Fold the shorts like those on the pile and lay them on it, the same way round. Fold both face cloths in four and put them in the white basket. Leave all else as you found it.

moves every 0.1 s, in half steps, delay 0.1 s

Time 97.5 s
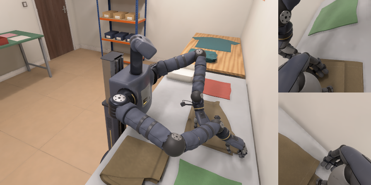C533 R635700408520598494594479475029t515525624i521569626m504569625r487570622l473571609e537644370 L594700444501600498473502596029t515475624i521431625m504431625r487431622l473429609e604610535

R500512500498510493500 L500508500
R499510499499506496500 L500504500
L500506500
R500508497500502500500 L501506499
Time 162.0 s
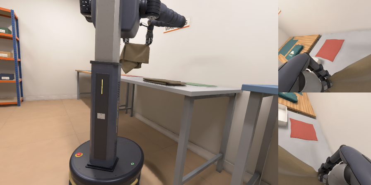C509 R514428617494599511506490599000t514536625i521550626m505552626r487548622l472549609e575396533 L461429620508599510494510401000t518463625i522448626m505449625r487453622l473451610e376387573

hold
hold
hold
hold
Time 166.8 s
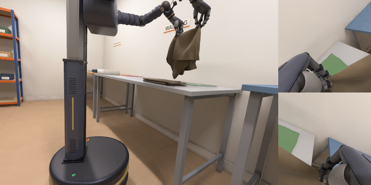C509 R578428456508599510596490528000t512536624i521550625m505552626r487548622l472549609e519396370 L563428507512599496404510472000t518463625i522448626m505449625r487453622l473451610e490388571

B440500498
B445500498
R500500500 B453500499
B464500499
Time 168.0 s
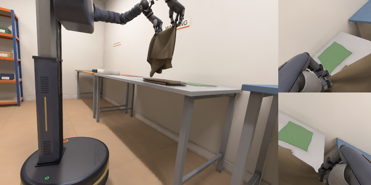C509 R547428470506599511591490540000t512536624i521550625m505552626r487548622l472549609e500397378 L526429519512599498409510460000t518463625i522448626m505449625r487453622l473451610e445388573

B500500571
B500500572
B500500569
B500500562
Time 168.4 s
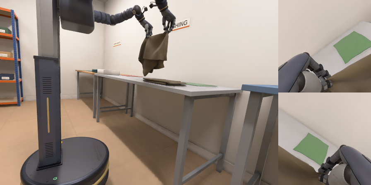C509 R541428504504599512581490558000t513536625i521550625m505552626r487548622l472549609e515396403 L510429547512599500419510442000t518463625i522448626m505449625r487453622l473451610e419388582

B500500553
B500500542
R501500496 B500500527
R503500495 L503498495 B500500512
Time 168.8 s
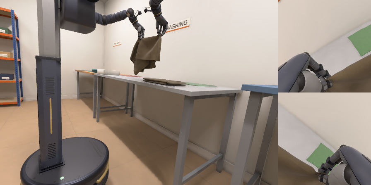C509 R533428523503599512572490568000t513536625i521550625m505552626r487548622l472549609e520396420 L496429562513599501427510432000t518463625i522448626m505449625r487453622l473451610e402388585

R504500493
L503498495
hold
hold
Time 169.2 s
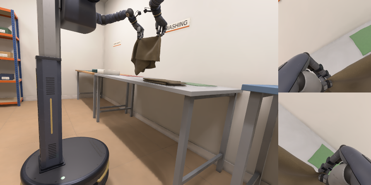C509 R533428523502599512572490568000t513536625i521550625m505552626r487548622l472549609e521397420 L497429561512599502428510432000t518463625i522448626m505449625r487453622l473451610e402388585

hold
hold
R477504501502502499500 L480502506502502499500
R454510506503504497500 L458508511503504497500
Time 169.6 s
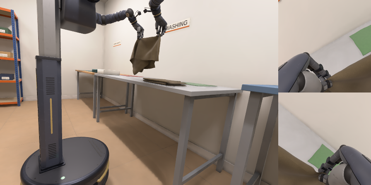C509 R532429523503599513573489568000t513536625i521550625m505552626r487548622l472549609e521397420 L495429562513599502427511432000t518463625i522448626m505449625r487453622l473451610e401388585

R432512511503504495500 L438512519503504497500
R418512516503506495500 L427512524503506495500
R410516516503508495500 L422514527505508495500
R406518515503508495500 L418516526505508495500e407512520
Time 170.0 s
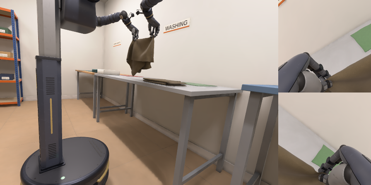C509 R515432526507599515575485564000t513536624i521550625m505552626r487548622l472549609e521398427 L481432567517599505425516436000t518463625i522448626m505449625r487453622l473451610e385391591

R406518517505508495500 L416518526505508495500e394512516
R406518517505508495500e489500575 L416518524503508495500
R408518516503508495500e486502579 L421518523503508495500
R417516514503508495500e482502576 L429514525503508495500
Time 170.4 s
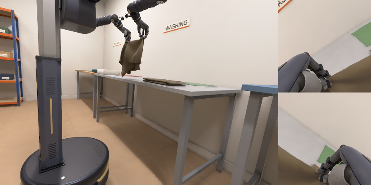C509 R495436530512598518578479559000t513536624i521550625m505552626r487548622l472549609e519399442 L463436572521597507422521441000t518463625i522448626m505449625r487453622l473451610e362395593

R429514512503506495500 L440512521503506497500
R445510508501504496500 L452510513503504497500
R470504503500502498500 L474504506
R492502500
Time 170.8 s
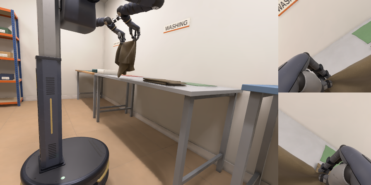C509 R483438532516597520579476556000t513536624i521550625m505552626r487548622l472549609e515400453 L453438576524597508421525444000t518463625i522448626m505449625r487453622l473451610e347398591

hold
hold
hold
L498498500
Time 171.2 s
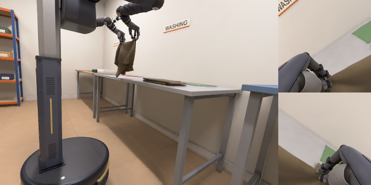C509 R484438532516597520579476556000t513536624i521550625m505552626r487548622l472549609e515400453 L454439576524597508421524444000t518463625i522448626m505449625r487453622l473451610e348398591

hold
hold
hold
hold
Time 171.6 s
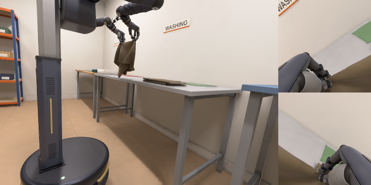C509 R484438532516597520579476556000t513536624i521550625m505552626r487548622l472549609e515400453 L453438576524597508421524444000t518463625i522448626m505449625r487453622l473451610e348398591

hold
hold
hold
hold
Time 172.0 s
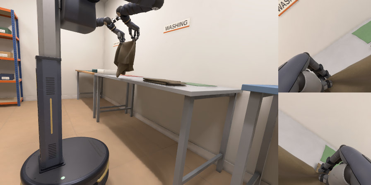C509 R484438532516597520579476556000t513536624i521550625m505552626r487548622l472549609e515400453 L453439576524597508421524444000t518463625i522448626m505449625r487453622l473451610e348398591

hold
hold
hold
hold
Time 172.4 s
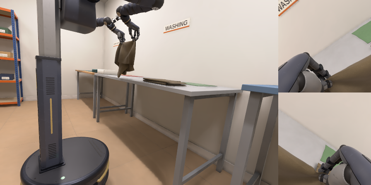C509 R484438532516597520579476556000t513536624i521550625m505552626r487548622l472549609e515400453 L453439576524597508421524444000t518463625i522448626m505449625r487453622l473451610e348398591

hold
hold
hold
hold
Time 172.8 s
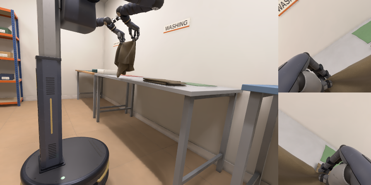C509 R484438532516597520579476556000t513536624i521550625m505552626r487548622l472549609e515400453 L453439576524597508421524444000t518463625i522448626m505449625r487453622l473451610e348398591

hold
hold
hold
hold
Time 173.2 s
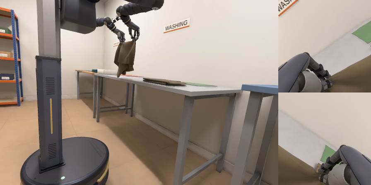C509 R484438532516597520579476556000t513536624i521550625m505552626r487548622l472549609e515400453 L453438576524597508421524444000t518463625i522448626m505449625r487453622l473451610e348398591

hold
hold
hold
hold
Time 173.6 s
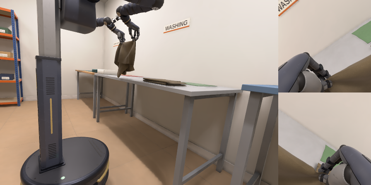C509 R484438532516597520579476556000t513536624i521550625m505552626r487548622l472549609e515400453 L453439576524597508421524444000t518463625i522448626m505449625r487453622l473451610e348398591

hold
hold
hold
hold
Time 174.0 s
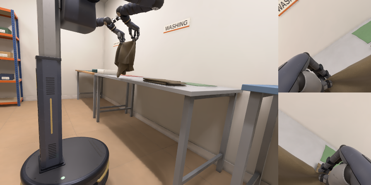C509 R484438532516597520579476556000t513536624i521550625m505552626r487548622l472549609e515400453 L453439576524597508421524444000t518463625i522448626m505449625r487453622l473451610e348398591

hold
hold
hold
hold
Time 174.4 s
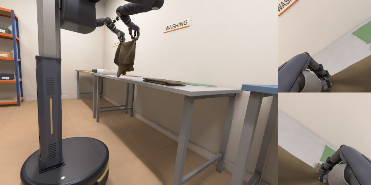C509 R484438532516597520579476556000t513536624i521550625m505552626r487548622l472549609e515400453 L453439576524597508421524444000t518463625i522448626m505449625r487453622l473451610e348398591

hold
hold
hold
hold
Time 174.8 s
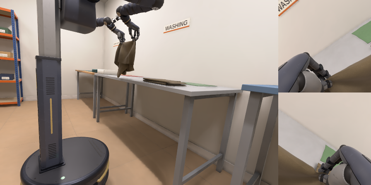C509 R484438532516597520579476556000t513536624i521550625m505552626r487548622l472549609e515400453 L453439576524597508421524444000t518463625i522448626m505449625r487453622l473451610e348398591

hold
hold
hold
R475522482 L475520482
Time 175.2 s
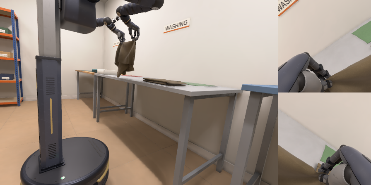C509 R484438532516597520579476556000t513536624i521550625m505552626r487548622l472549609e515400453 L453439576524597508421524444000t518463625i522448626m505449625r487453622l473451610e348398591

R452544466 L452542466
R452552466 L452552468
R466548478e493530513 L466550478
R484552488e494526507 L484552488
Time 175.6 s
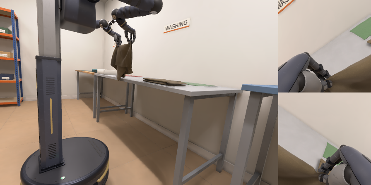C509 R475448526516597520579476556000t513536624i521550625m505552626r487548622l472549609e514407456 L444449570524597508421525444000t518463625i522448626m505449625r487453622l473451610e341402589

R499556496e496528501 L497554495
R504558501e496530499 L504556501
R504554501e497528497 L503554503
R503546503e497524497 L503546503500502500500
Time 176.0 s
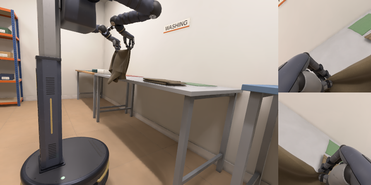C509 R475461526516597520579476556000t513536624i521550625m505552626r487548622l472549609e513413456 L445461570524597508421524444000t518463625i522448626m505449625r487453622l473451610e342406590

R505538503e499518496 L505536503
R516528510e502508492 L516528510500500500500
R529520517500502502500e505502489 L527520518
R539516525e507496487 L539516525500500502500
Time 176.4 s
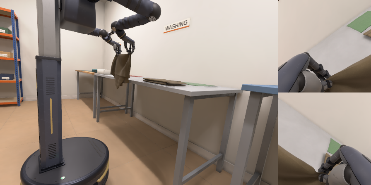C509 R478467528516597519580476555000t513536624i521550625m505552626r487548622l472549609e513415455 L448468572524597508420524445000t518463625i522448626m505449625r487453622l473451610e346408590

R544518531498500501500 L545516529497500503500
R544520531 L544518531
R541526528500500502500 L541524528e537504507
R537534525 L537532525500500500500
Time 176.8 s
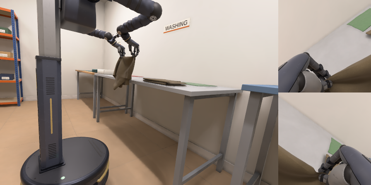C509 R487472535514597518580478556000t513536624i521550625m505552626r487548622l472549609e514416453 L457473578522597506420522444000t518463625i522448626m505449625r487453622l473451610e354410592

R537538525 L537536527
R537542525500500500500 L537542525
R537544525500500502500e496514501 L537544525500500500500
R537546525e495512503 L535544525
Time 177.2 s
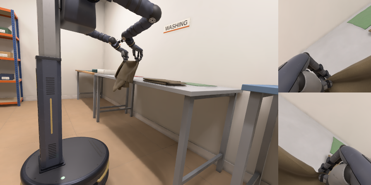C509 R496482541513598517580479556000t513536624i521550625m505552626r487548622l472549609e513420453 L466482584522597506420521444000t518463625i522448626m505449625r487453622l473451610e363413592

R537544525e492516508 L535544527
R534544522e492518506 L535544525500500500500
R532542522 L534540522
R534538522 L532538522
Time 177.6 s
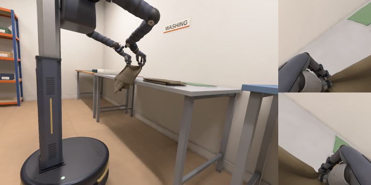C509 R503491546513598517580479556000t513536624i521550625m505552626r487548622l472549609e511423455 L473491590521598506419521444000t518463625i522448626m505449625r487453622l473451610e371418592

R532536522 L532536522
R532534522 L532536522
R532534522 L531534524
R532534522e488512516 L532534522
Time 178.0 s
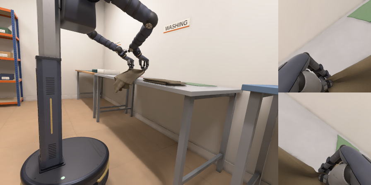C509 R511500551513598517580480556000t513536624i521550625m505552626r487548622l472549609e509427457 L480500594521598506419521444000t518463625i522448626m505449625r487453622l473451610e378423590

R530534521e487508520 L532532522
R530532519e486514517 L530532521
R528534519e482520516 L528532521
R528532519e481518518 L528532519
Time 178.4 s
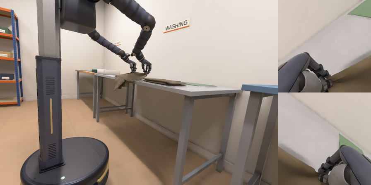C509 R517507555513598517581480556000t513536624i521550626m505552626r487548622l472549609e505430461 L487507599521598506419521444000t518463625i522448626m505449625r487453622l473451610e386427587

R528532519 L528530519
R527532518 L528532519
R525528518 L527528518
R516516510 L514518509
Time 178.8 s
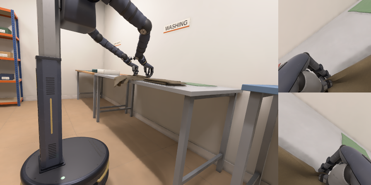C509 R523514560513598517580479556000t513536624i521550626m505552626r487548622l472549609e501434466 L493514603521598506419521444000t518463625i522448626m505449625r487453622l473451610e394431583

L505506503
hold
hold
L500500500
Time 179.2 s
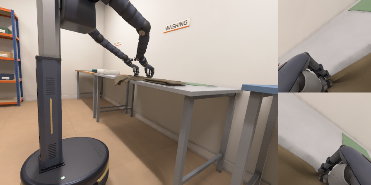C509 R523514560513598518580479556000t513536624i521550626m505552626r487548622l472549609e500435466 L493514603521598506420521444000t518463625i522448626m505449625r487453622l473451610e395431582

hold
hold
R500500500
hold
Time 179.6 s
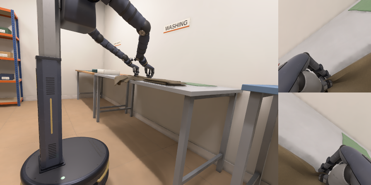C509 R524514560513598518580479556000t513536624i521550626m505552626r487548622l472549609e500435466 L493515603521598506420521444000t518463625i522448626m505449625r487453622l473451610e394431582

hold
hold
Rt505526489i499487494m500494496r500504501l499505501 L500498500t500475489i498515493m500503497r500496500l498496501
R500498500t503504497i500507500m499510499r499517502l497517502 Lt498496497i499496499m499489500r499487501l497485502
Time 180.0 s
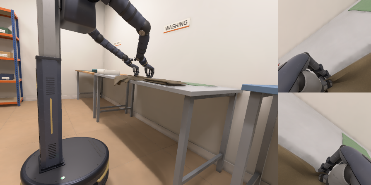C509 R524514560513598518580479556000t513536624i522550626m505553626r487548622l472550609e500435466 L493514603521598506420521444000t518463625i524448626m505448625r487452622l472450610e394431583

R500496500t502483500i500525500m499520500r499525501l498525501 Lt497518500i499478500m499480500r499473501l499472500
Rt502475501i499528500m500521500r500523500l501524500 L502498500t497525500i497476500m499478500r499471500l501473499
R500494500t501476501i499521499m500515499r502513499l502515499 L500494500t498525500i497477498m500484500r501482499l502482498e503490503
R498478500500498498500t500489500i499510499m500510499r501509499l502509499 L498478500t499511500i498489499m500490500r501492498
